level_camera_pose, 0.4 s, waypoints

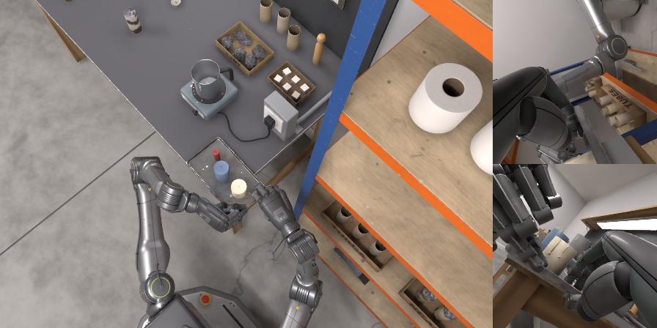R 10 1439 417, -35 66 66, -40 -75 53, 10, tips 18 38 148, 28 65 149, 7 66 149, -12 49 73, -26 48 66. L -42 1433 358, 82 40 40, -41 -5 91, 0, tips 18 -47 148, 20 -62 150, 8 -54 74, -12 -51 67, -26 -49 61. Camera 1448, -2 94 34, 100 2 0
R502860354465566566460425553010t500500500i500500500m500500500r500500500l500500500 L489858340582540540459495591000t500500500i500500500m500500500r500500500l500500500

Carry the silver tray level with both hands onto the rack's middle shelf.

R503860354461566564457426551000t502518494i498492497m500493496r500501498l501501498 L490859339582540540458495591000t501472488i506529486l501501501
